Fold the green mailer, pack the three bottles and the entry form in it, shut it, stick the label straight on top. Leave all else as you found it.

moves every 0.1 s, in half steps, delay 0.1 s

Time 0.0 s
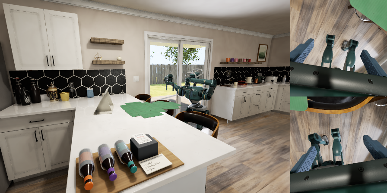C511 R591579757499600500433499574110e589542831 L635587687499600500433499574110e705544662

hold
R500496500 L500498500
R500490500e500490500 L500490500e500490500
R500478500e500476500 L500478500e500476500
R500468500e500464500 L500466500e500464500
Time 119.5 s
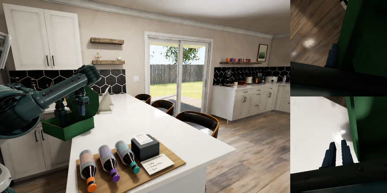C511 R388572471500600501413500549013e432504410 L320611518500600500588500453009e252533497

R571418460e524476430
R554436469
R527468485
hold
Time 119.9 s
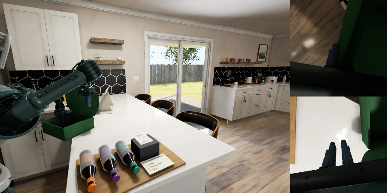C511 R402555463500600501413499549013e438499395 L320611518500600500588500453009e252533497

hold
hold
hold
hold
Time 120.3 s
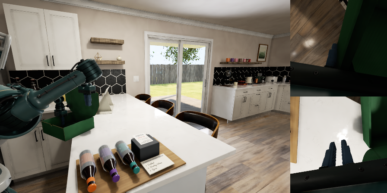C511 R403554462500600500413500549013e438499395 L320611518500600500588500453009e252533497

R498502499499500502500
R494502500500498506500
R487502501501496511500
R479502500502496515500e505506495
R469502500502494521500e506506493
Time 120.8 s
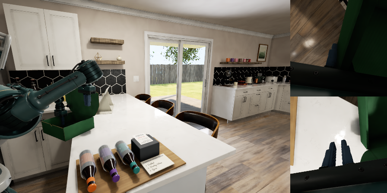C511 R401555462495600501412495547013e438500395 L320612518500600500588500453009e252533497

R462500502505492528500e508510492
R458498503505492535500e513516491
R453492504508492539500e516520488
R448482506511494544500e516520486
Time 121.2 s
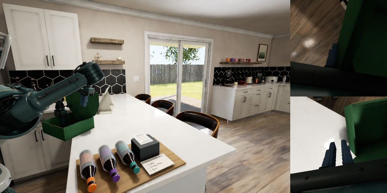C511 R393554463473596502413475542013e440502393 L320611518500600500588500453009e252533497

R445474510513494549500e517524484
R444464514517496552500e517526482
R450454517520500555500e518528478
R459440522523504558500e520528474
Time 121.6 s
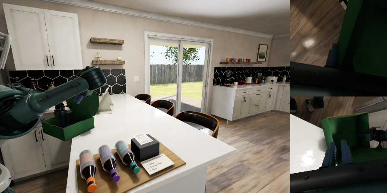C511 R381548465441580510427442535013e443507390 L320612518500600500588500453009e252533497

R470430527527510561500e520532472
R485420533527516561500e521534470
R501414540529522560500e519536470
R525410544529530560500e517536467
